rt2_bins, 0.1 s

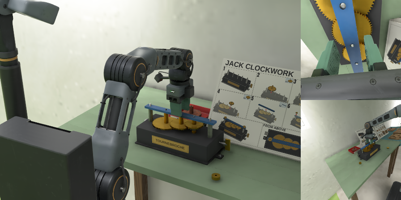R 539 1 150, 2 0 -100, 100 -8 2, 44. Base. Camera -885 -710 893, 79 46 -41, 49 -87 -3

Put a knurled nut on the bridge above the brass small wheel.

0 119 115 129 126 114 127 136 128 128 128
